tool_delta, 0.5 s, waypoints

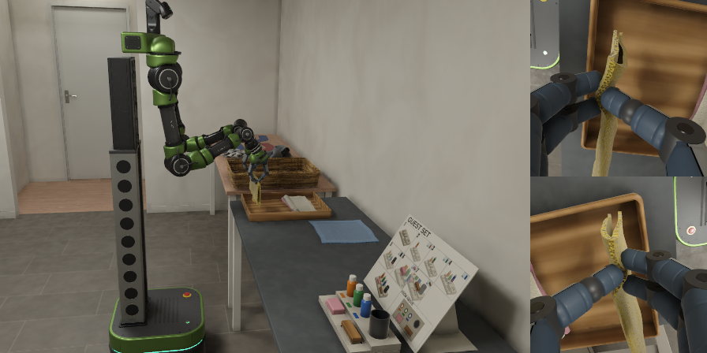R -18 631 2117, -1 100 0, -100 -1 -7, 0, tips 0 -5 142, 12 10 145, -12 10 145. L -49 629 2312, 0 100 0, 97 0 24, 0, tips 0 -5 141, 12 -20 145, -12 -20 145. Base. Camera 1632, 1 28 96, 100 -3 0

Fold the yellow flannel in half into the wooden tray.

R504499501500500500500t500512493i500488495m500487494 L496501500500501500500t500488492i500511497m500514495 B499499500
